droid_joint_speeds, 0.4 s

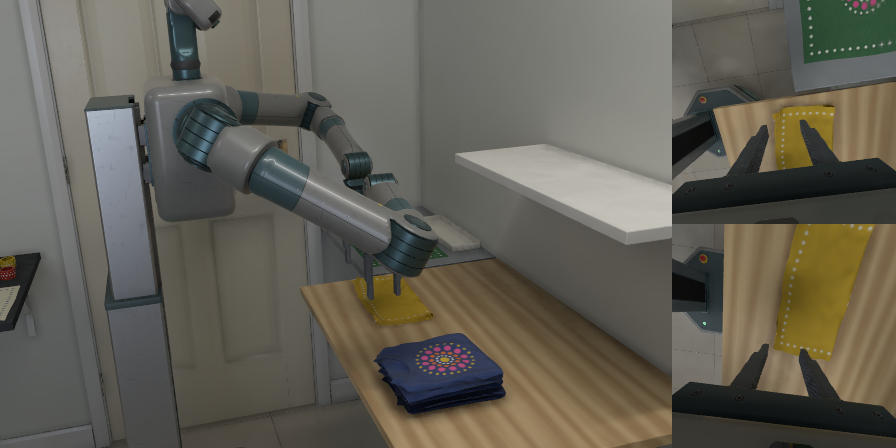R joints 58 32 -80 120 -118 96 -6, 462 -106 80, 0 0 -100, 100 0 0, 57. L joints 81 35 -108 119 71 -74 -2, 478 142 81, 0 0 -100, 100 0 0, 59. Torso joints 780. Base. Camera -31 -1631 764, 23 92 -30, 97 -26 -5

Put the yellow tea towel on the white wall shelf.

[-0.06, -0.01, -0.05, 0.00, -0.13, -0.04, 0.02, 0.63, -0.06, -0.03, -0.05, 0.00, -0.14, 0.03, 0.08, 0.63, 0.000, 0.000, 0.000, 0.000]
